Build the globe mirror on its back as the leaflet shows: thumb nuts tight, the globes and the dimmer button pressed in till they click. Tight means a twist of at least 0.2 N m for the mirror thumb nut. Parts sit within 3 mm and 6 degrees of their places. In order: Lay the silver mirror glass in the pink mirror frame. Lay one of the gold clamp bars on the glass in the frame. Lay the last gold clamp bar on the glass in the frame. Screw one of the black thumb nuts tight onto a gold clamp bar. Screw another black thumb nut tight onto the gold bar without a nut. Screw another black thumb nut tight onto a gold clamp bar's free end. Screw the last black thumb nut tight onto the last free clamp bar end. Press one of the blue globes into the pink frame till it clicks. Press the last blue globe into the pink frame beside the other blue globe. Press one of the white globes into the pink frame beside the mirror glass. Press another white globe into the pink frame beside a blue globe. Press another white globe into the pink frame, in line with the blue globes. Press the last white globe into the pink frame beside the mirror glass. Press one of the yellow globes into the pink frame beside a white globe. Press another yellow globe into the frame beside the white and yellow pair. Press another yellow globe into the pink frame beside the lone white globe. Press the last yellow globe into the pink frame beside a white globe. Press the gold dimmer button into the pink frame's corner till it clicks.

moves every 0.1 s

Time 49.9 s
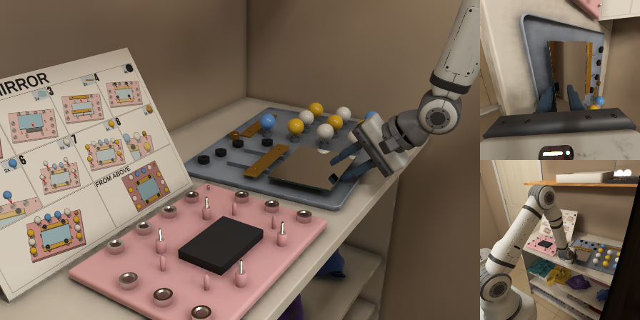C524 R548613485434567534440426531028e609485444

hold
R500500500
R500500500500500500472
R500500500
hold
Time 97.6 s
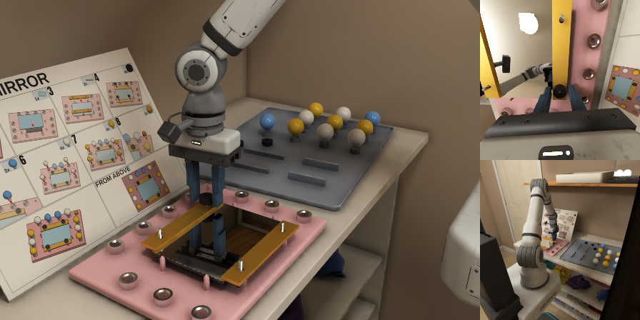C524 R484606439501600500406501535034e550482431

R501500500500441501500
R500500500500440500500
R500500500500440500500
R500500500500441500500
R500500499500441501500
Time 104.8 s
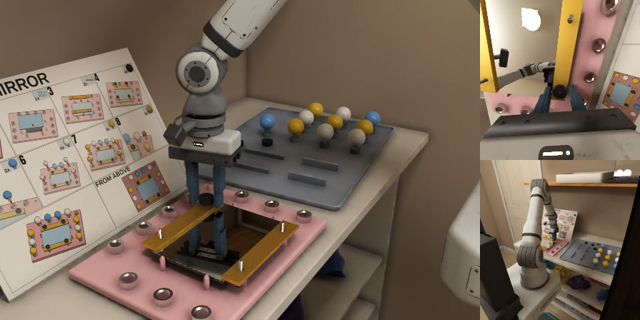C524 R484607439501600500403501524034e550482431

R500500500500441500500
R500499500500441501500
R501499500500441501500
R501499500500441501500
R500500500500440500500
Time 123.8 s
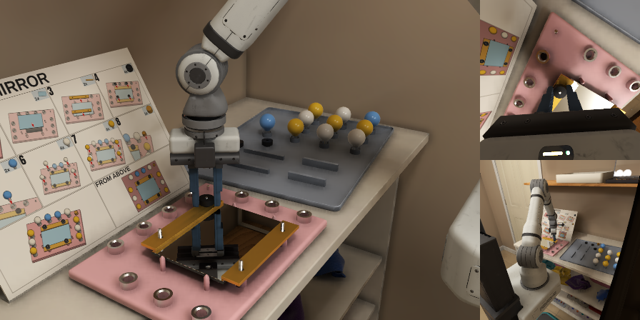C524 R484607439500600500600500502025e550483431

R500500501500525500500
R500500501500524500500
R500500501500524500500
R500500500500524500500
R500500500500519500500
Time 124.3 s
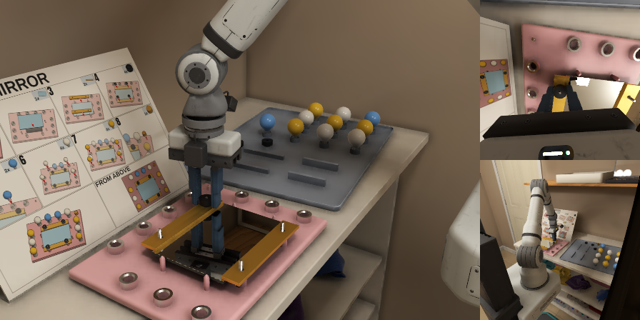C524 R484607439501600500592499462025e549483431

R500500500500496500500
hold
hold
hold
hold
R500500500500499500514
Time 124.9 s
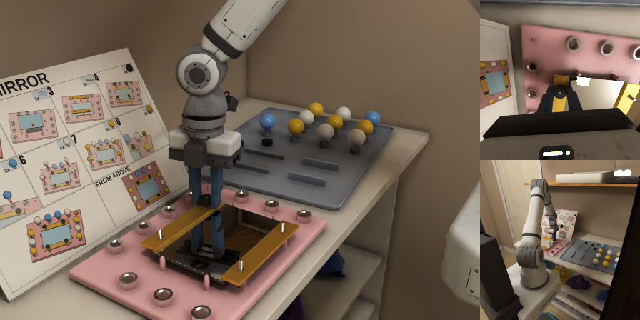C524 R484607439501600500593499464025e549483431

R500500500500499500513
hold
hold
hold
hold
R500498500
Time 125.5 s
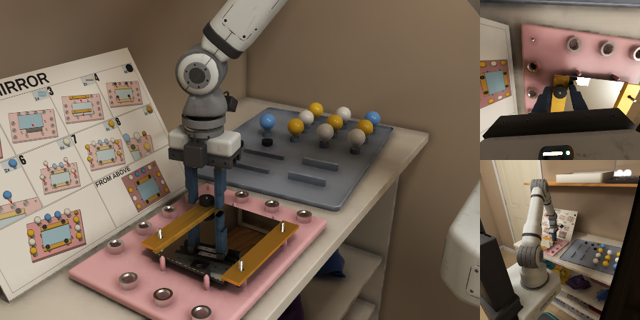C524 R484607439501600500594499465038e549483431

R500492500500499500500
R501487502500497500500
R504488509500494500500
R507493519500492500500
R510497530500488500500
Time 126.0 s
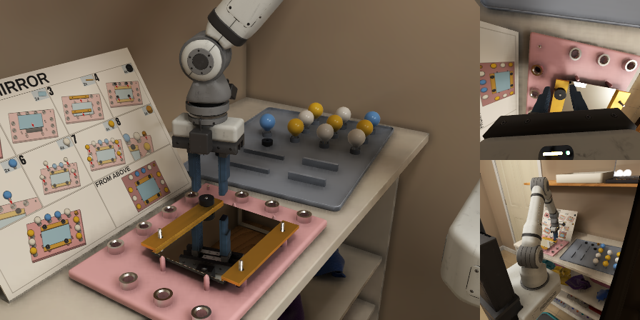C524 R486603444501600500596499473038e552480433

R513499537500485500500
R515500540500483500500
R514500540500482500500
R512500539500481500500
R510500538501481500500
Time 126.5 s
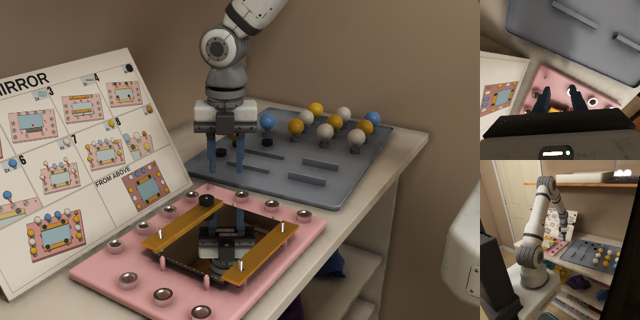C524 R492603465500600499600500505038e556479443

R508500537501481500500
R505499536501481500500
R503500536500481500500
R500500536500481500500
R498500537500481500500
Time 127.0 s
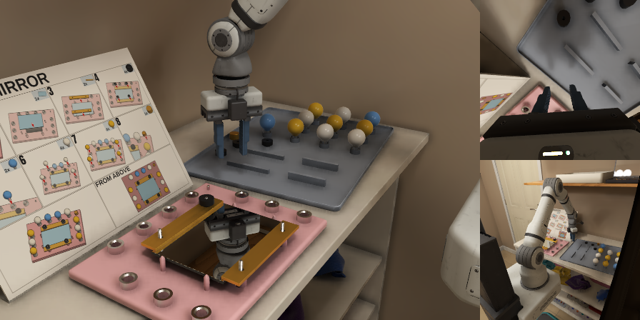C524 R494603483500600500593500537038e557482452

R496499538501481500500
R494500540501481500500
R491500542501481500500
R489501544500482500500
R489502544500483500500
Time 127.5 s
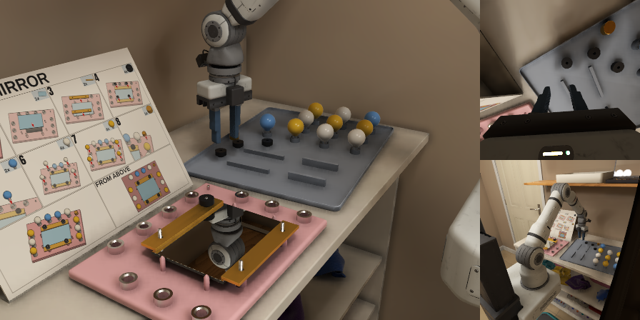C524 R490603504500600500575500566038e554489463

R491509537500487500500
R494516527501491500500
R496519514
R498516506
R500509501
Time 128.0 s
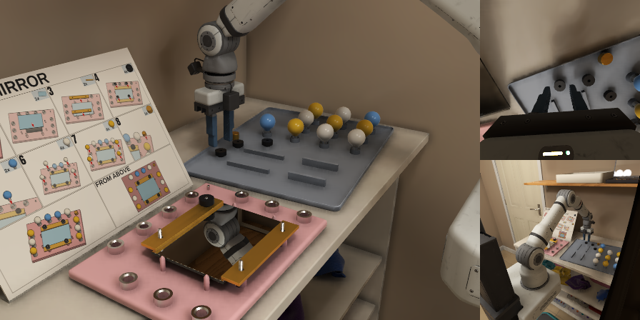C524 R487610514501600500568499574038e551499470

hold
R500500499
hold
R500500500
hold
R500503500
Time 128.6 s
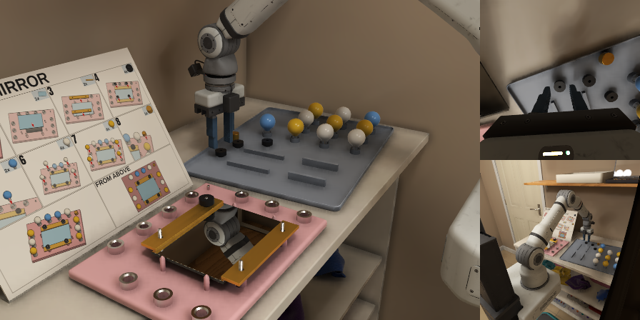C524 R487611514501600501568499573038e551499470

R500510500
R500514500
R500514500
R500510500
hold
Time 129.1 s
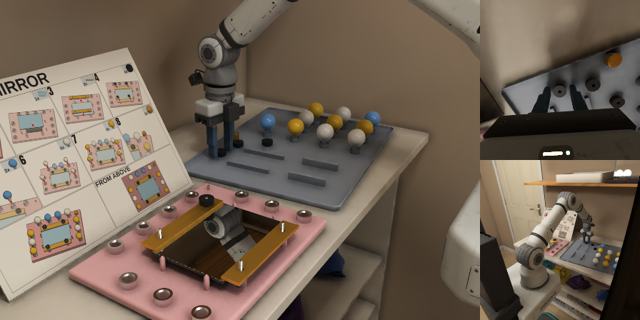C524 R487616514501600500568499573038e549502471

R500501500
R500499500500500500462
hold
R500500500
hold
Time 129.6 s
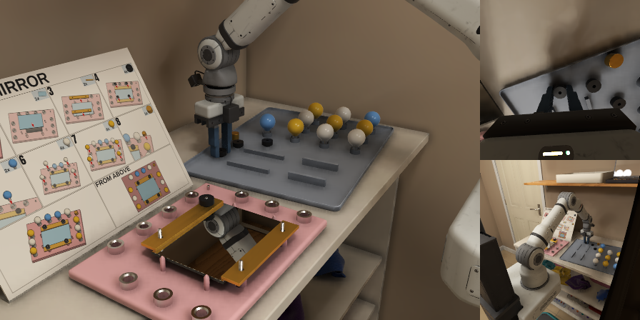C524 R487617514501600500568499573025e549503471

hold
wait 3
R498498492500498500500
R494495482500495500500
R488490470500491500500
R485488461500488500500
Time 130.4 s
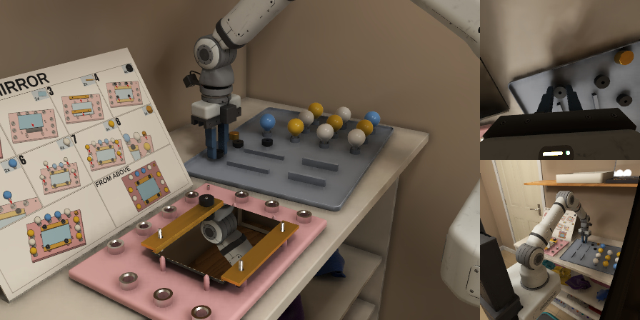C524 R485615508501600501563499578025e548500468

R482486454499485500500
R481484449499483500500
R481484449500481500500
R481484450500480500500
R484486452499480500500
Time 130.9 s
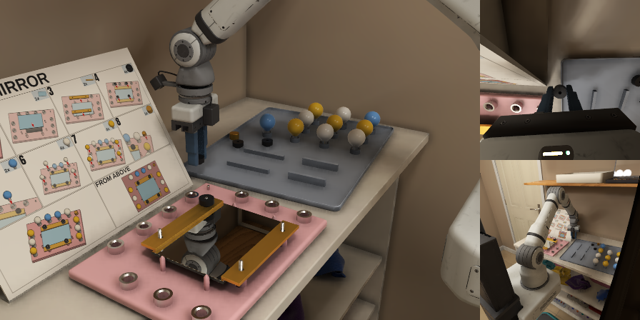C524 R476608485500600501540499592025e545494453

R486486454499480500500
R490487456500480500500
R492486458500480500500
R496487459500480500500
R499487459499480500500
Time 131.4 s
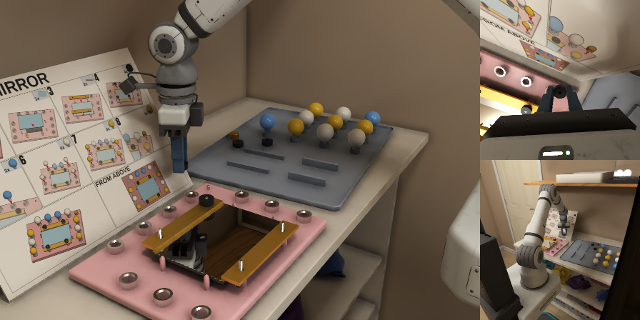C524 R471601461500600501502499600025e545489441

R502487459500480500500
R504487460500480500500
R507487460500480500500
R510487460499480500500
R513487460499480500500
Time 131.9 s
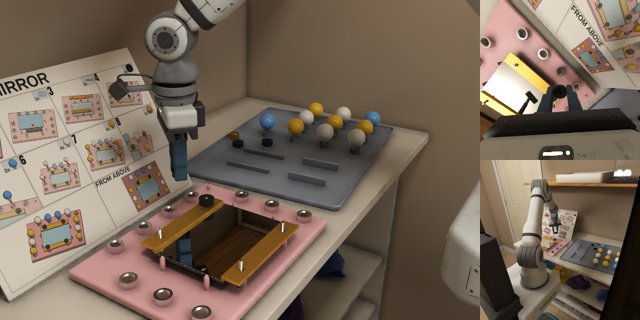C524 R473595442500600501470499595025e550482431

R515486460500480500500
R519486458500480500500
R523486457500480500500
R527486456500480500500
R528485455500480499500
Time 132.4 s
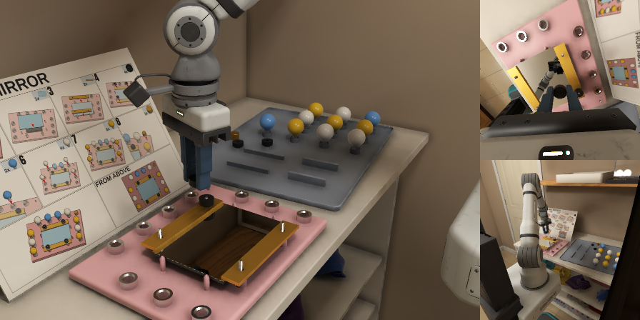C524 R484587419499600501436499577025e559473420

R529486453499480499500
R528490455499481499500
R524500462500485500500
R518509470500489500500
R512519479499494500500
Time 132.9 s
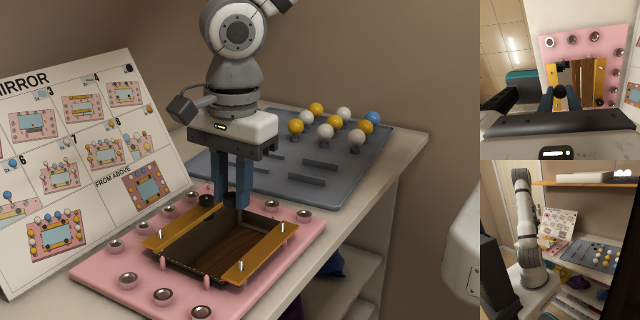C524 R497585398500600501416499555025e568468412

R508525486
R505529492
R503529496500500500500
R501525499
R500519500
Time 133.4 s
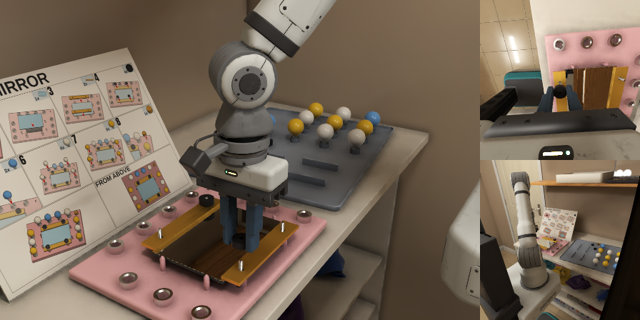C524 R499598394500600500415500553025e562473409

R500511500
hold
hold
hold
R500501500
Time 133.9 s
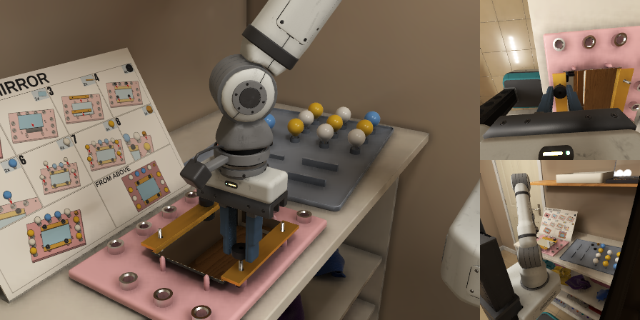C524 R499601394500600500415500553025e561474408

R500503500
R500505500
R500506500
R500506500
R500505500
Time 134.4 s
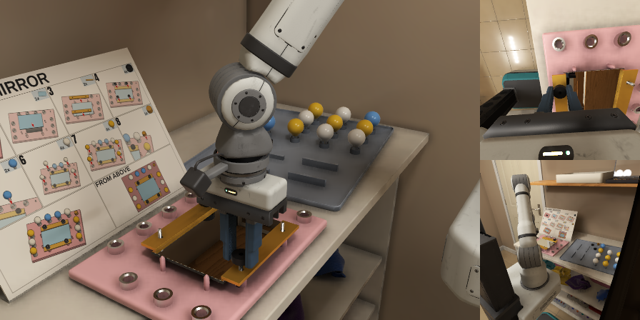C524 R499604394500600500415500553025e559475408

R500505500
R501506500
R501505500
hold
R500500500
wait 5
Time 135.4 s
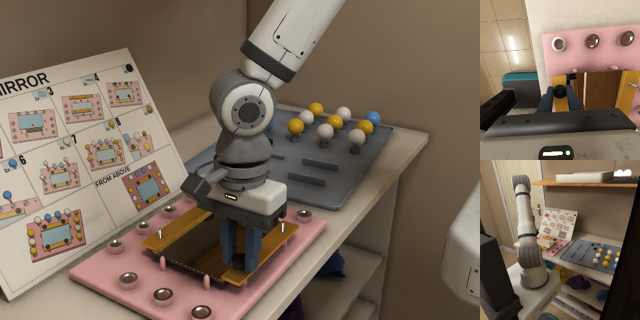C524 R499606394500600500415500553025e558476408

R501500500500523500500
R501500500500546500500
R501500500500558499500
R501500499500558499500
R501500499500558500500
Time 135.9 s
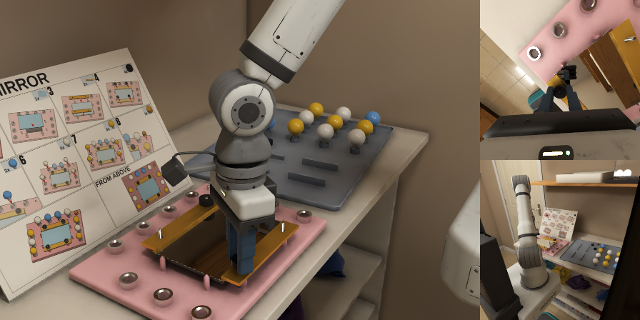C524 R499606394500600500461500592025e558476408

R501500499500558500500
R501500499500559500500
R501500498500559500500
R501500498499559500500
R501500498499558500500
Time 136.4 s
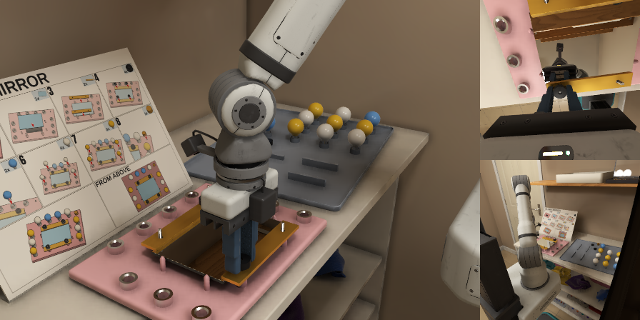C524 R499606394500600501567500575025e558476408

R501500498499558500500
R501500498499559500500
R500500497499559500500
R500500497499559500500
R500500497499558500500
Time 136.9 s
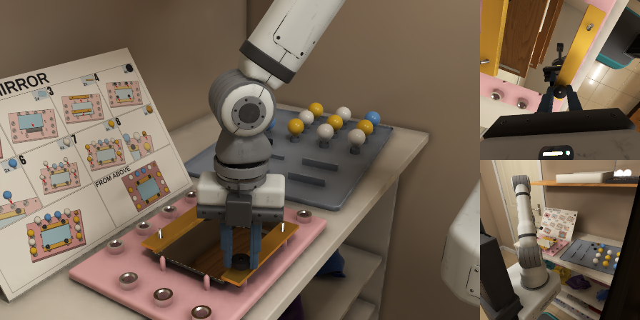C524 R499606394500600501598500481025e558476408

R500500497499558500500
R499500497499559500500
R499500498499555500514
R499500498499536501509
R499500498
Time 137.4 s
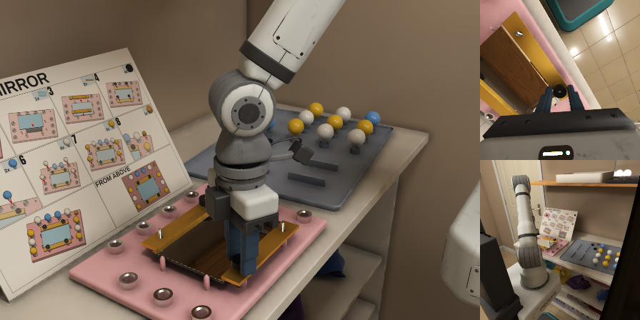C524 R499606394500600500545500411034e558476408

R500500499500502500500
hold
hold
hold
hold
